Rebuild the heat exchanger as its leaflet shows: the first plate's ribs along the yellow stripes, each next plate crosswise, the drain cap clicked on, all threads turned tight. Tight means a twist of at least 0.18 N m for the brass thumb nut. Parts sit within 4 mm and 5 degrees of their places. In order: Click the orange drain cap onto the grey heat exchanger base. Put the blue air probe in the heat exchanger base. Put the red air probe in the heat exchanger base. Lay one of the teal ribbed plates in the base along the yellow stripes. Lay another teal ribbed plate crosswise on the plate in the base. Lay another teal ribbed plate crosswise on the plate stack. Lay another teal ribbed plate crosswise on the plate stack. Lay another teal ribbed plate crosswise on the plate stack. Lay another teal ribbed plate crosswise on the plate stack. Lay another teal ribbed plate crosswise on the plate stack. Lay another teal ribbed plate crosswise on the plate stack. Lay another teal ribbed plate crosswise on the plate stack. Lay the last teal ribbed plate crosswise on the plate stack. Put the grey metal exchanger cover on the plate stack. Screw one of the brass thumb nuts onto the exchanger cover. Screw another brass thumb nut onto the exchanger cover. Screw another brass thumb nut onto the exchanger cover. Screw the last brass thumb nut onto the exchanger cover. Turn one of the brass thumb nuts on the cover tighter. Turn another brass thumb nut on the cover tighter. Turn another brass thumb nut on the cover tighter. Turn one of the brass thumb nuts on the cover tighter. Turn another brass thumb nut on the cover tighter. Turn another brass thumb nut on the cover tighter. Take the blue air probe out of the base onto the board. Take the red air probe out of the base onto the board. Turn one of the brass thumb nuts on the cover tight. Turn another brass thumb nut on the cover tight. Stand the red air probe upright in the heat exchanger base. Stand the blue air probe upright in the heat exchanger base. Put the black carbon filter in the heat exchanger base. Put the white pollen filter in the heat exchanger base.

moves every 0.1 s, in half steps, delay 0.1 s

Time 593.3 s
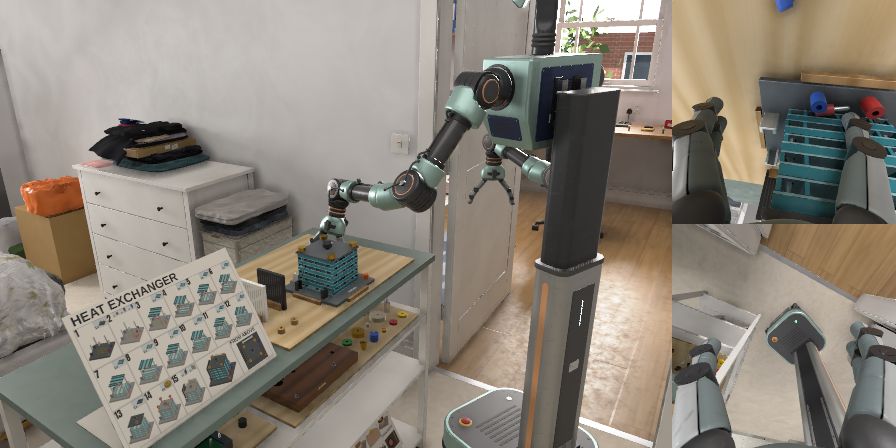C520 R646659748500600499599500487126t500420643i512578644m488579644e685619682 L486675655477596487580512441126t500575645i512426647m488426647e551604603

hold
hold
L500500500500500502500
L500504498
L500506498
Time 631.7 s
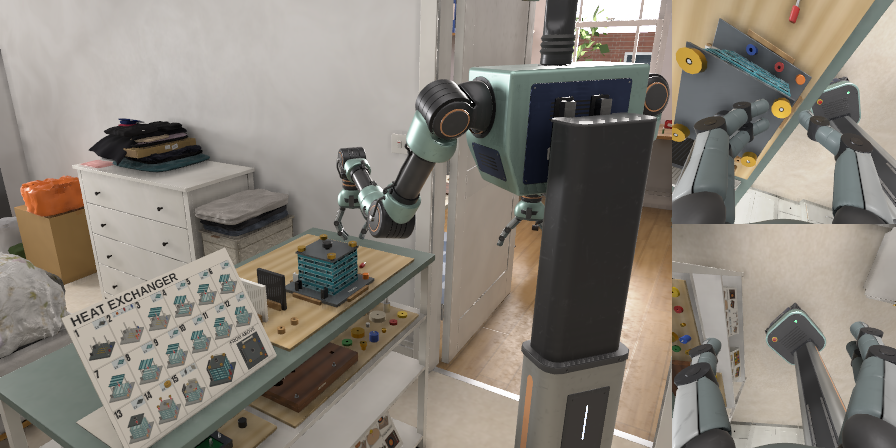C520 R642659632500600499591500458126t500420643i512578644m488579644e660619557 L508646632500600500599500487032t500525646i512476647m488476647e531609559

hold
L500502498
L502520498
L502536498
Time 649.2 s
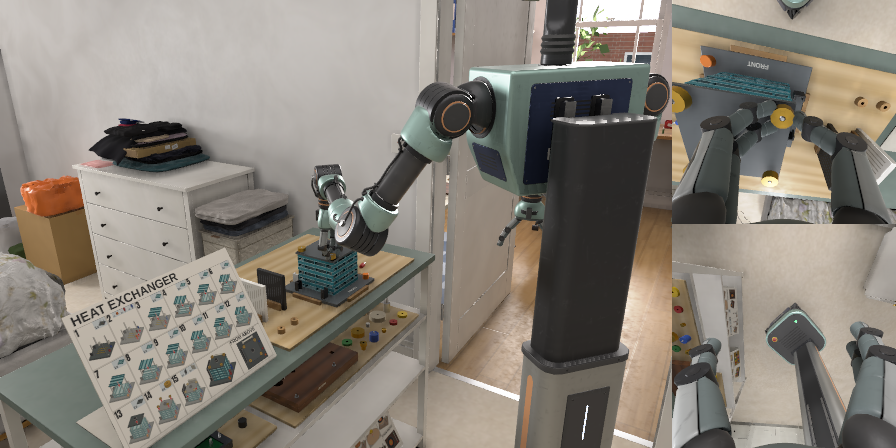C520 R642659632500600499591500458126t500420643i512578644m488579644e660619557 L491652609500600501453500411014t500516644i512484645m488487645e511606533

L503502497500518502500
L503502497498512500500
L503502497498506500500
hold
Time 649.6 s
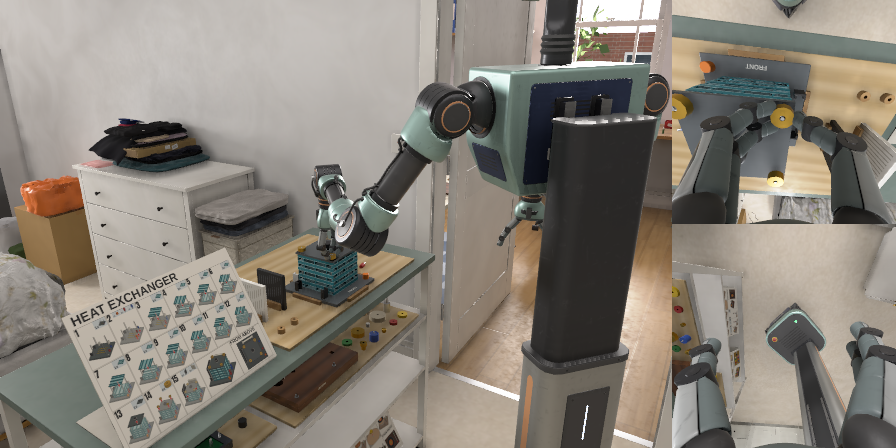C520 R642659632500600499591500458126t500420643i512578644m488579644e660619557 L491652609500600500447500415014t500516644i512484645m488487645e511606533

hold
L503502495500508500500
L503502495500512500500
L503502497500510500500
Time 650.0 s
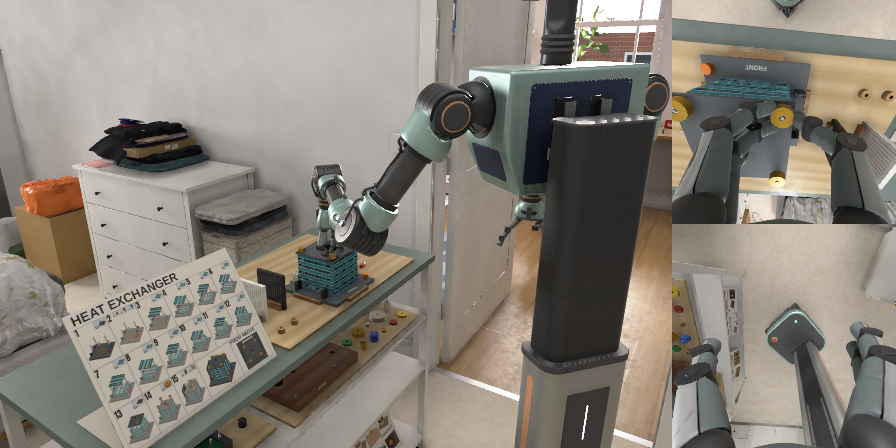C520 R642659632500600499591500458126t500420643i512578644m488579644e660619557 L491652609500600501444501417014t500516644i512483645m488487645e511606533

Li500516494m500509496
hold
hold
L503502495498508502500
L503502495498512502500
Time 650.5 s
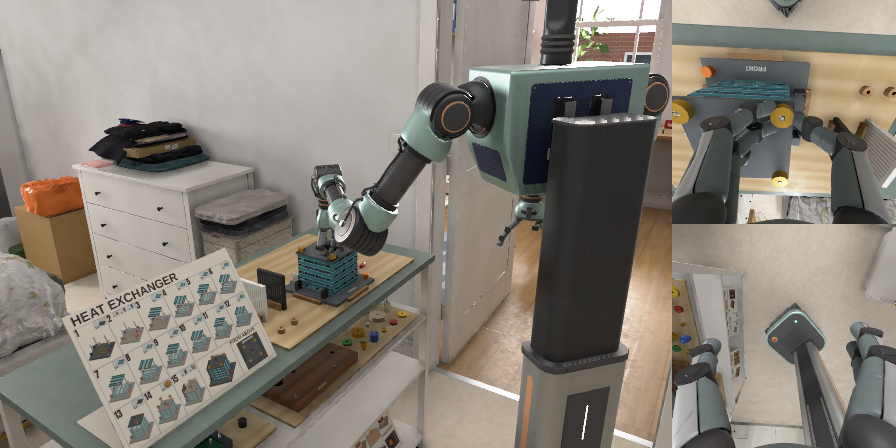C520 R642659632500600499591500458126t500420643i512578644m488579644e660619557 L491652609500600501442501419014t500516644i512483645m488488645e511606533

L503502497498510500500
hold
hold
L505502495500508500500
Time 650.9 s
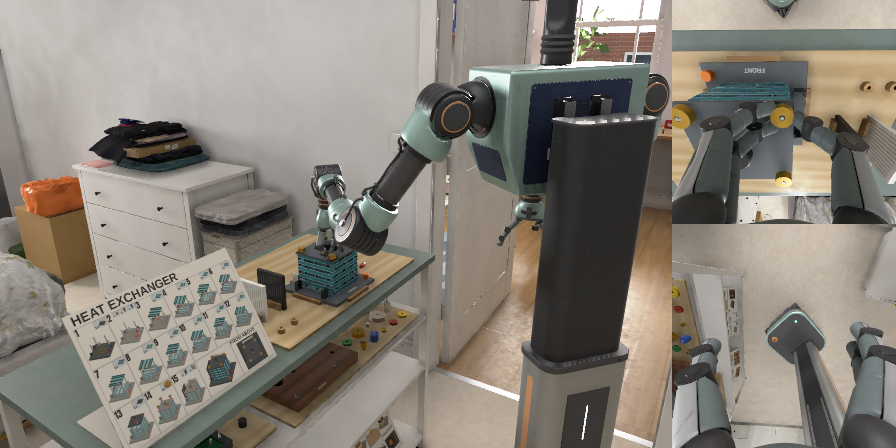C520 R642659632500600499591500458126t500420643i512578644m488579644e660619557 L491652609500600500438500422014t500516644i512483645m488488644e511606533

L505502495500514500500
hold
hold
L505502495500510502500
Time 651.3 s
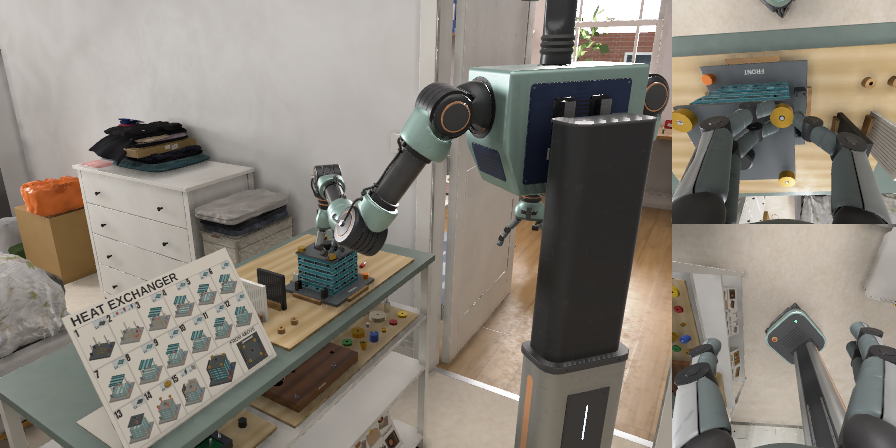C520 R642659632500600499591500458126t500420643i512578644m488579644e660619557 L491652609500600501434501425014t500516644i512483645m488488644e511606533

L505502495500514502500
hold
L505502495498504500500
hold
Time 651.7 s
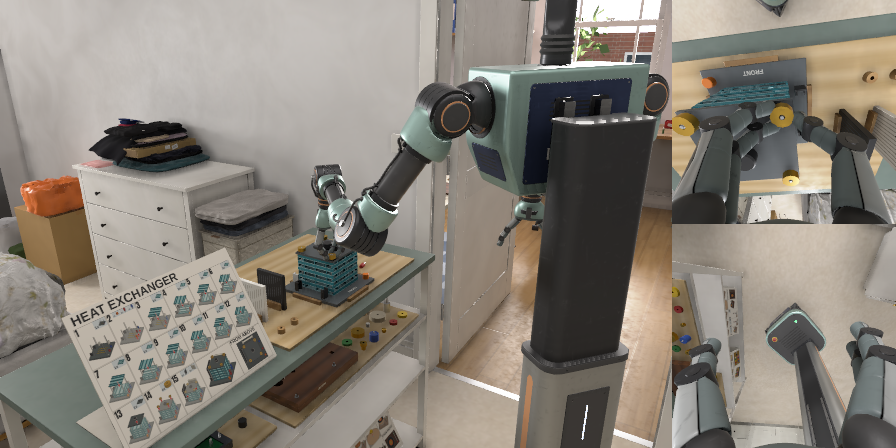C520 R642659632500600499591500458126t500420643i512578644m488579644e660619557 L491652610500600501430500429014t500516644i512483645m488489644e511606533

hold
L502498498500500500500
Lm500507497
hold
